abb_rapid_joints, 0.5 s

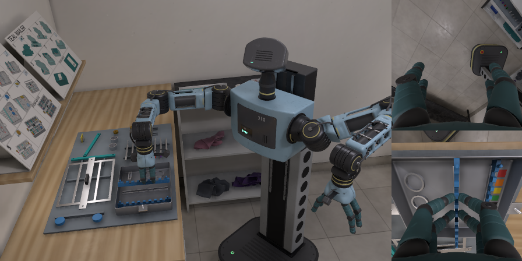R joints 93 41 -85 89 91 -97 -5, 523 -191 70, 2 -1 -100, 60 80 0, 2, tips 19 -9 130, 19 9 131, -19 9 131, -19 -9 130. L joints 50 134 -47 132 118 -81 96, 252 441 111, 0 0 -100, 0 -100 0, 112, tips 19 66 131, 19 -66 131, -19 -66 131, -19 66 131. Torso joints 599. Base. Camera 1131 837 980, -55 -66 -51, -74 67 -6
T_ROB_R: MoveAbsJ [93.0,40.8,-84.6,88.7,90.9,-97.2,-5.0], vmax, fine, tool0;
T_ROB_R: g_MoveTo 1.6;
T_ROB_R: Set_thumb [18.6,-9.0,130.4];
T_ROB_R: Set_index [18.6,8.8,131.0];
T_ROB_R: Set_middle [-18.6,8.5,130.8];
T_ROB_R: Set_ring [-18.6,-9.5,130.2];
T_ROB_L: MoveAbsJ [50.5,134.2,-46.7,132.0,117.9,-81.3,96.0], vmax, fine, tool0;
T_ROB_L: g_MoveTo 111.7;
T_ROB_L: Set_thumb [18.6,66.1,131.0];
T_ROB_L: Set_index [18.6,-66.1,131.0];
T_ROB_L: Set_middle [-18.6,-66.1,131.0];
T_ROB_L: Set_ring [-18.6,66.1,131.0];
Set_torso [598.9];
Set_base [0.0,0.0,0.0];

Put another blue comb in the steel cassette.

T_ROB_R: MoveAbsJ [91.0,41.2,-85.3,89.3,89.5,-95.3,-5.3], vmax, fine, tool0;
T_ROB_R: g_MoveTo 0.0;
T_ROB_R: Set_thumb [18.6,8.4,121.3];
T_ROB_R: Set_index [18.6,-18.1,114.7];
T_ROB_R: Set_middle [-18.6,-18.3,114.6];
T_ROB_R: Set_ring [-18.6,15.9,115.2];
Set_base [0.0,-0.3,0.0];
